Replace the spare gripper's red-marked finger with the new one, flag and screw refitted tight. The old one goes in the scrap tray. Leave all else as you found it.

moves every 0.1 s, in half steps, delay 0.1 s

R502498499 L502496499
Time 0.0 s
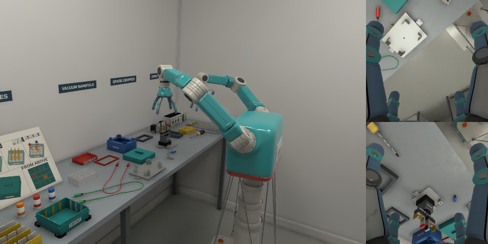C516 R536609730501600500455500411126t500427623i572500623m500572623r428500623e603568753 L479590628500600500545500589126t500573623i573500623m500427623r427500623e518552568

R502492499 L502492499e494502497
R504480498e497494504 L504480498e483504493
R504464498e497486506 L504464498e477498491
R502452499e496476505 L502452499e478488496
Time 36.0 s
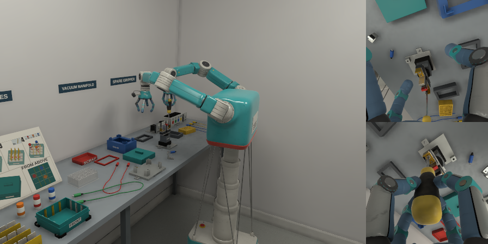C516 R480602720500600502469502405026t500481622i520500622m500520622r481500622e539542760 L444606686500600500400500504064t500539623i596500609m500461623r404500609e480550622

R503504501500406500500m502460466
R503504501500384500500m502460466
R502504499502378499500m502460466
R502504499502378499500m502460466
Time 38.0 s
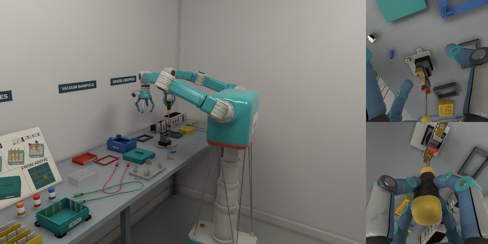C516 R480602720502600498428503570026t500481622i520500622m500520622r481500622e534561767 L444606686500600500400500504064t500539623i596500609m500461623r404500609e479550622

R502504499502378499500m502460466r538501471
R502504499502380499500m502460466r538501471
R503502501500388500500m502460466r538501471
R502502499500428500500m502460466r538501471
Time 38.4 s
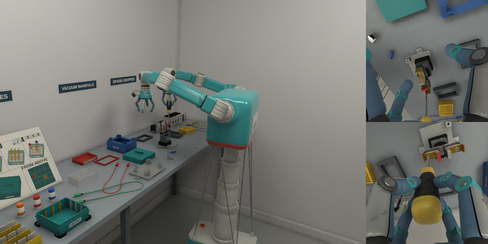C516 R480602720502600500401502489026t500481622i520500622m500520622r481500622e532563766 L444606686500600500400500504064t500539623i596500609m500461623r404500609e479550622

R502504499500472500500m502460466r538501471
Rm502460466r538501471
Rm502460466r538501471
R502502499502506499500m502460466r538501471
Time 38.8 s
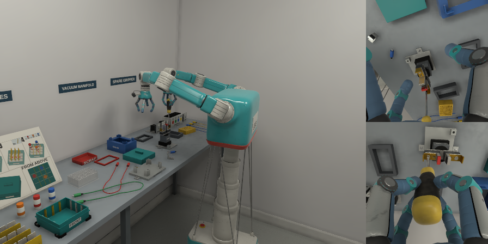C516 R480602720502600501405502468026t500481622i520500622m500520622r481500622e532564766 L444606686500600500400500504064t500539623i596500609m500461623r404500609e479550622

R502494499502548499500m502460466r538501471
R502488499500594500500m502460466r538501471e504482498
R502486499500616500500m502460466r538501471e507480501
R504490500500620500500m502460466r538501471e506486503
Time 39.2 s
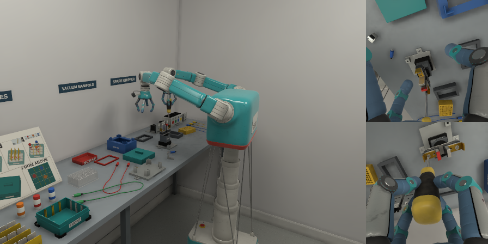C516 R480601720503600500401503514026t500481622i520500622m500520622r481500622e533562766 L444606686500600500400500504064t500539623i596500609m500461623r404500609e479550622

R504496498498620501500m502460466r538501471e505488506
R502498499498620501500m502460466r538501471
R502496499500620500500m502460466r538501471
R502496499500620500500m502460466r538501471
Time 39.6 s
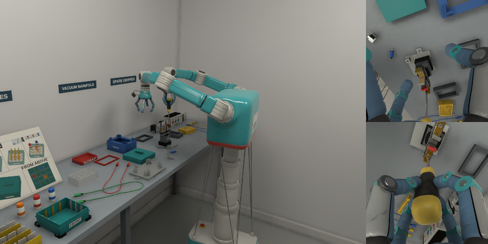C516 R480601720502600498449503586026t500481622i520500622m500520622r481500622e534559767 L444606686500600500400500504064t500539623i596500609m500461623r404500609e480550622

R502496499500620500500m502460466r538501471
R503496501500620500500m502460466r538501471
R502496499500620500500m502460466r538501471
R504496498500620500500m502460466r538501471
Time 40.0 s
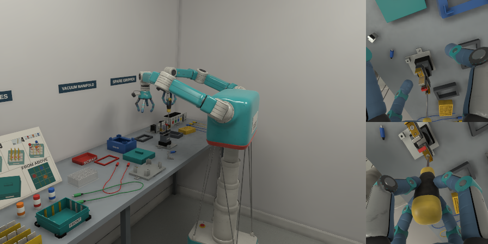C516 R480601720500600498535502594026t500481622i520500622m500520622r481500622e535556767 L444606686500600500400500504064t500539623i596500609m500461623r404500609e480550622

R504496498498620501500m502460466r538501471
R502498499500620500500m502460466r538501471
R502496499500620500500m502460466r538501471e507476492
R502496499500620500500m502460466r538501471
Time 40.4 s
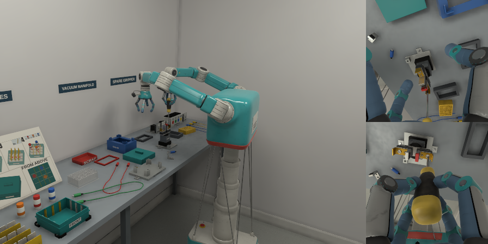C516 R480601720498600499595502532026t500481622i520500622m500520622r481500622e537553767 L444606686500600500400500504064t500539623i596500609m500461623r404500609e479550622

R502496499500620500500m502460466r538501471
R502498499500620500500m502460466r538501471
R502496499500620500500m502460466r538501471
R502496499500620500500m502460466r538501471
